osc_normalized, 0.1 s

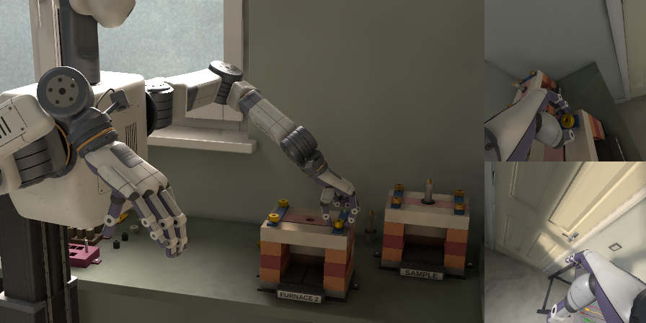R 420 -381 491, 0 0 -100, 100 0 0, 96, tips 15 -12 123, 21 106 124, 4 106 125, -13 107 122, -28 104 102. L 458 467 209, 0 0 -100, -90 -44 0, 29, tips 15 -24 124, 24 -68 125, 6 -69 125, -10 -40 66, -21 -39 59. Base. Camera 929 -1181 896, -39 87 -30, 91 41 0

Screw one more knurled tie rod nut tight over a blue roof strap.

[0.000, 0.000, 0.000, 0.000, 0.000, 0.000, -1.00, 0.000, 0.000, 0.000, 0.000, 0.000, 0.000, 0.000, 0.000, 0.000, 0.000, 0.000, 0.000, 0.000, 0.000, 0.000, -0.005, -0.003, -0.005, -0.005, 0.013, 0.312, 0.39, 0.000, 0.000, 0.000, 0.000, 0.000, 0.000, 0.000, 0.000, 0.000, 0.000, 0.000, 0.000, 0.000, 0.000, 0.000, 0.000, 0.000, 0.000]
